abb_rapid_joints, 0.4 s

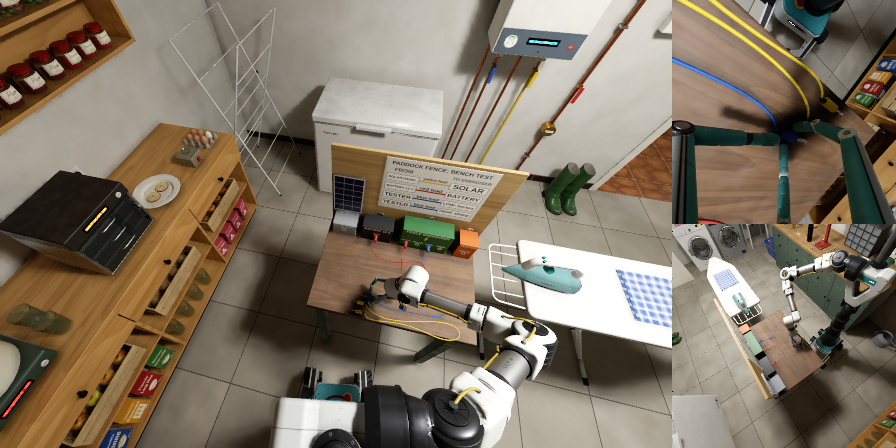R joints 53 56 -91 111 70 -45 -28, 466 -139 811, 6 44 -90, 11 89 44, 26, tips 0 -13 167, 20 11 200, -20 11 199. Torso joints 487. Base. Camera 47 -6 2000, 56 4 -83, 6 -100 0
MoveAbsJ [52.9,55.7,-90.9,111.3,69.9,-45.4,-27.8], vmax, fine, tool0;
g_MoveTo 26.0;
Set_thumb [0.0,-13.1,167.0];
Set_index [19.5,11.3,199.7];
Set_middle [-19.7,11.0,199.0];
Set_torso [486.9];
Set_base [0.0,0.0,0.0];

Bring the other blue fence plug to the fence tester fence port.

MoveAbsJ [52.9,55.7,-90.9,111.2,69.9,-45.4,-27.8], vmax, fine, tool0;
g_MoveTo 0.0;
Set_thumb [0.0,-13.2,167.1];
Set_index [4.0,2.9,198.5];
Set_middle [-3.4,2.7,198.3];
Set_base [0.1,-0.1,0.0];
